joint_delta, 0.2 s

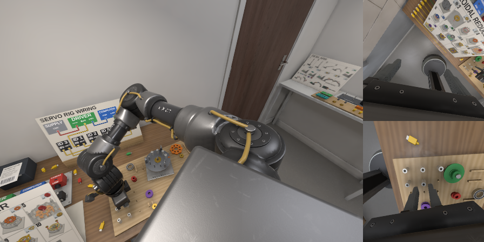R joints 81 20 -116 107 -65 -16 -73, 425 -152 79, 0 0 -100, 93 -37 0, 25. L joints 131 40 -122 96 -83 30 139, 521 359 445, 0 0 -100, 0 -100 0, 110. Torso joints 852. Base. Head -60 42. Camera 92 -73 755, 37 -64 -67, -87 -50 0

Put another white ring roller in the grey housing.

R497501499497503498496500 B500500500
